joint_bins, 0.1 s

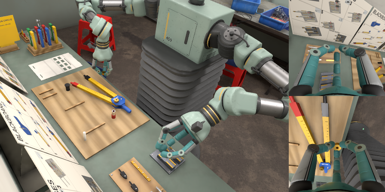R joints 72 58 -83 138 -139 111 63, 332 -244 884, 0 0 -100, -94 33 0, 16, tips 0 -15 146, 14 8 145, -15 8 146. L joints 59 82 -57 129 -139 54 -4, 517 340 1039, 78 -25 -57, 32 -63 71, 13, tips 0 14 147, 12 -7 147, -12 -7 147. Torso joints 361. Base. Camera 855 556 1586, -54 -51 -67, -74 66 10

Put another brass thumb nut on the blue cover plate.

133 123 122 128 130 125 103 2 128 128 128 128 128 128 128 128 128 128 128 128 128 128 128 128 24 128 128 128 128 128 128 128 128 128 128 128 128 128
